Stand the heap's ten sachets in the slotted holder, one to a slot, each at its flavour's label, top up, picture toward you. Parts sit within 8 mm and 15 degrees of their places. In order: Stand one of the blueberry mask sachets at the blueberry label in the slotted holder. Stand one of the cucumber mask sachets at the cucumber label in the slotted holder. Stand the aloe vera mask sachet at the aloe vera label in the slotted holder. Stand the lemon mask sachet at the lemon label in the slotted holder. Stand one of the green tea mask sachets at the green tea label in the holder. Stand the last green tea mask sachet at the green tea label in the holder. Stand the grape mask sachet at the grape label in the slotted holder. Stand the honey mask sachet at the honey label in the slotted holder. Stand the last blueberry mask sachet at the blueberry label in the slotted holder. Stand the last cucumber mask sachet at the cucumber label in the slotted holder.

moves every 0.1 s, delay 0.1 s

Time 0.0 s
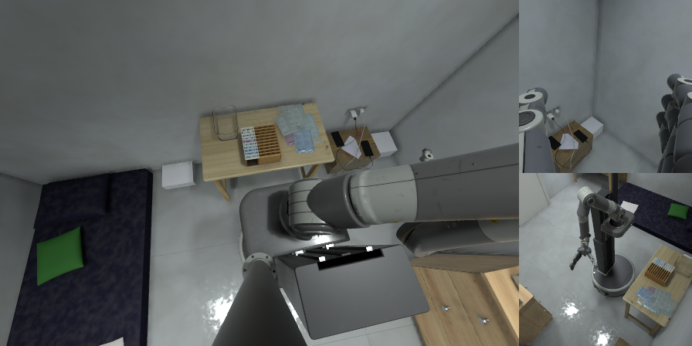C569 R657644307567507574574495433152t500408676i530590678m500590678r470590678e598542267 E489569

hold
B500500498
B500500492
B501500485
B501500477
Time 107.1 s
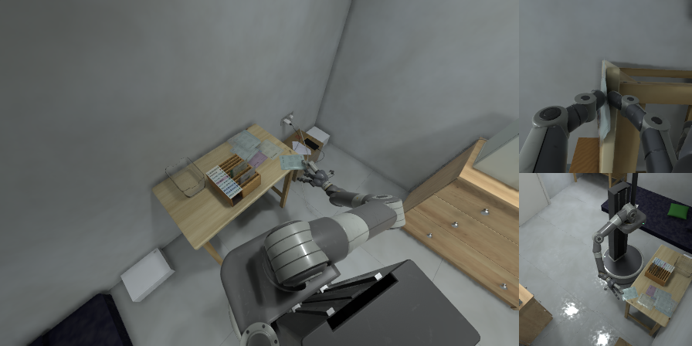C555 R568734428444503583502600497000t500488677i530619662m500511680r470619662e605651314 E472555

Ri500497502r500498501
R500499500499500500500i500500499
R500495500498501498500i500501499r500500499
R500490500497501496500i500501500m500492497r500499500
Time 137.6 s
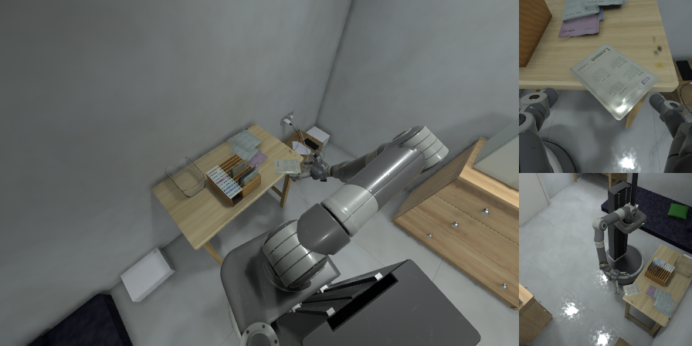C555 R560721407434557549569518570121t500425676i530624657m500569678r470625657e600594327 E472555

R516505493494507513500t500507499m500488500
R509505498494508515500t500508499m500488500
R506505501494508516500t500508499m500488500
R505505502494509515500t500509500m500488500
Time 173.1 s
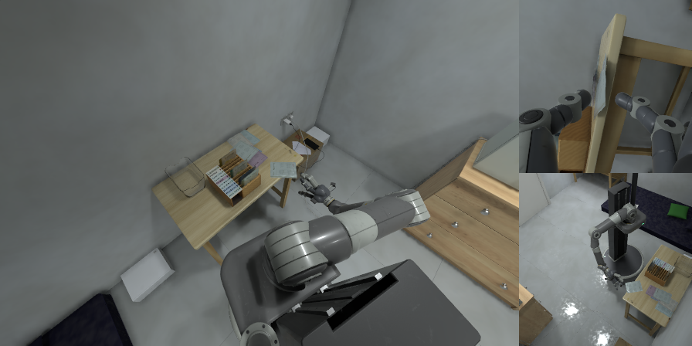C555 R562734402441505580511599501032t500469675i530623659m500524677r470621661e610638312 E472555

R486501516498503504500t500501500i500501499m500499500r500502498
R484501518499502503500t500502500i500503497m500502500r500504497
R483500519499502503500t500502500i500502498m500498500r500503497
R485500517499502503500i500501499m500499500r500501499
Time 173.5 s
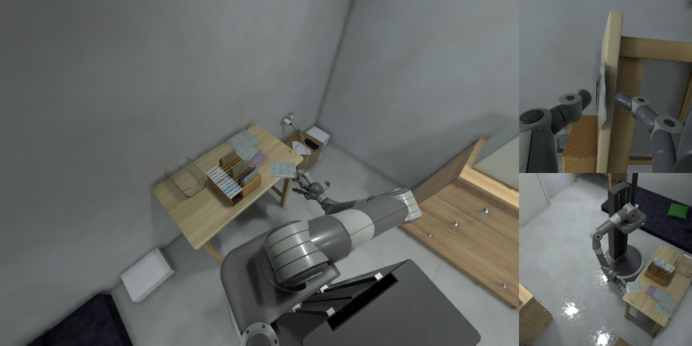C555 R556734409444504583504600498031t500469676i530621660m500524678r470622660e607641316 E472555

R491499510t500501500i500499500r500497502
Rt500502500i500505496m500502500r500502498
R500500500499500500500i500505496
Rt500504500m500497500r500504497
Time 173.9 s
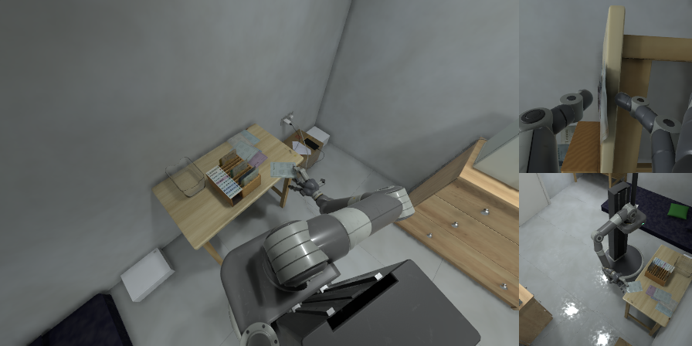C555 R553734413445503583502600497029t500471676i530619662m500524678r470622659e606642318 E472555

Rt500504500
Rt500504500
Rt500504500i500501499m500496500
Rt500504500m500496500
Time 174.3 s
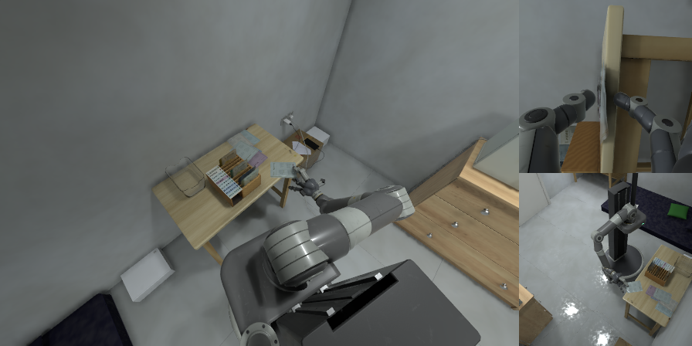C555 R553734413445504583502600497022t500475676i530624657m500520678r470625657e606642318 E472555

Rt500504500m500496500
Rt500504500m500496500
Rt500504500m500496500
Rt500504500m500496500
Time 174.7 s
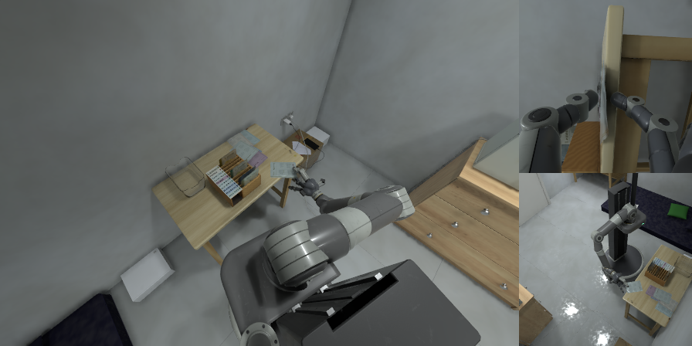C555 R553734413445504583502600497014t500479676i530625657m500516678r470625657e606642318 E472555

Rt500504500m500496500
Rt500504500m500496500
Rt500504500m500496500
Rt500504500m500496500
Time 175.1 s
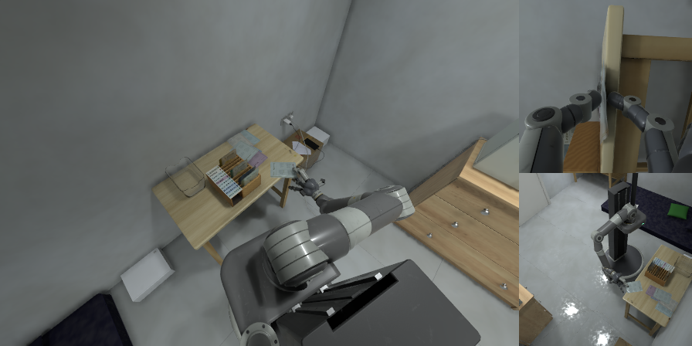C555 R553734413445504583502600497005t500484676i530625657m500512678r470625657e606642318 E472555

Rt500504500m500496500
Rt500504500m500495500
Rt500504500m500495500
Rt500505500m500494499
Rt500506500m500496499
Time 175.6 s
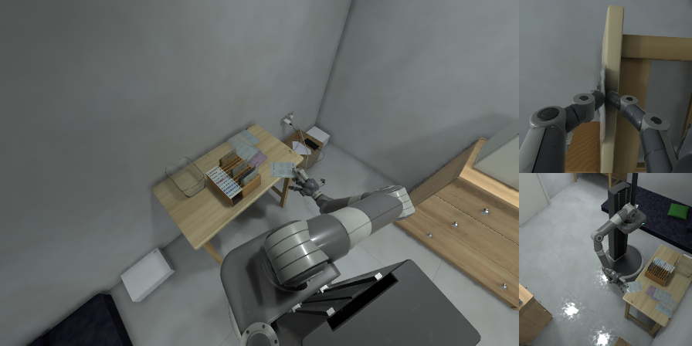C555 R553734413445504583502600497000t500487676i530625657m500510680r470625657e606642318 E472555

Rt500503499i500498502m500493497r500498501
Rt500504498i500496504m500491497r500497503
Rr500496503
Rr500494505
Ri500498502r500495504
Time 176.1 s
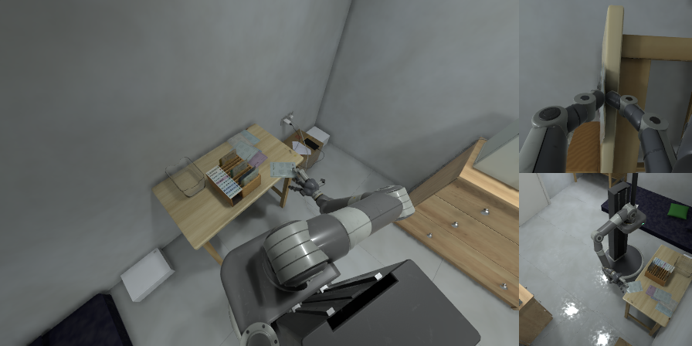C555 R553734413445504583502600497000t500487677i530621660m500509680r470621660e606642318 E472555

Rr500496503
Rr500497502
R500499500
R500494500499500498500
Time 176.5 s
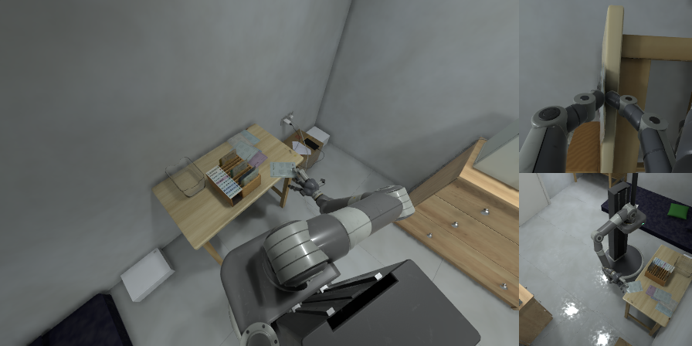C555 R553734413445504583502600497000t500487677i530619662m500509680r470616664e606641318 E472555

R500487500497500496500
R500480500494500495500m500492497r500501500
R499476501491498494500i500501499r500501499
R498470502489497493500
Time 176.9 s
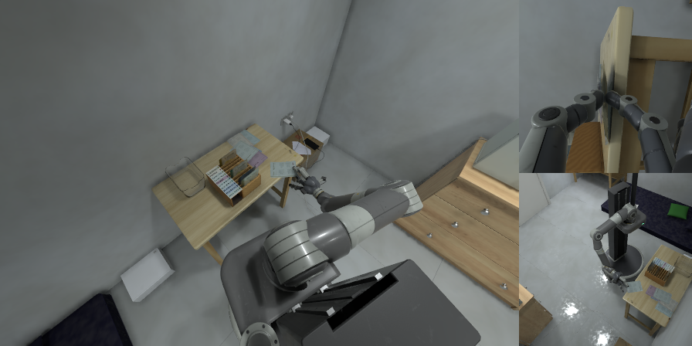C555 R553728413445513583508599490000t500487677i530619662m500510680r470617664e608626320 E472555

R496466502487496492500r500500499e491429513
R494465503486495491500e483427515
R492466505486494491500
R490467506486494490500i500503497r500501500
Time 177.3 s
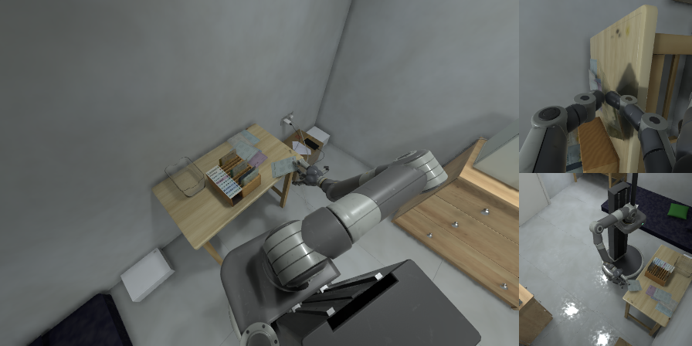C555 R551714414443535574522593472000t500487676i530617663m500510680r470617663e601595326 E472555

R489467506487494489500
R487467507488495488500
R485467508489495487500
R483468509491496486500
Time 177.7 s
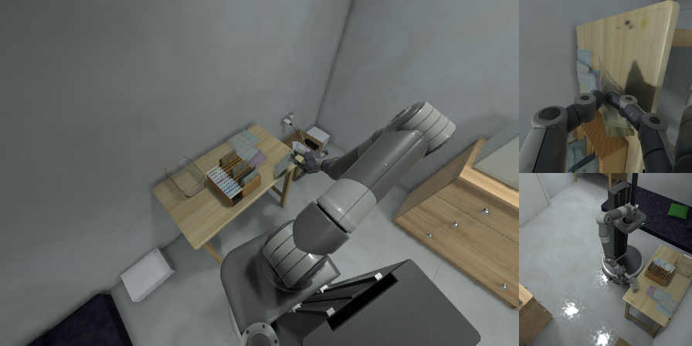C555 R546700416446558561539581457000t500487676i530615665m500510680r470618663e581567332 E472555

R482468509492497485500
R482469508493497484500
R481469509495498483500
R480470509496499482500
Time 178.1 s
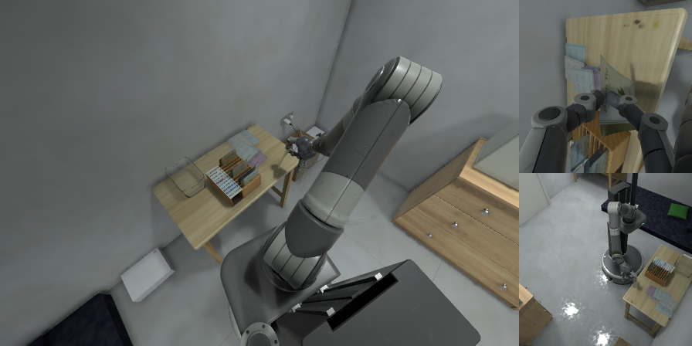C555 R538687419460575552559565451000t500487676i530615665m500510680r470618663e558549331 E472555

R480471508497500483500
R483476508499501485500
R487483506500501488500e468486492
R489486505500501490500e470490494
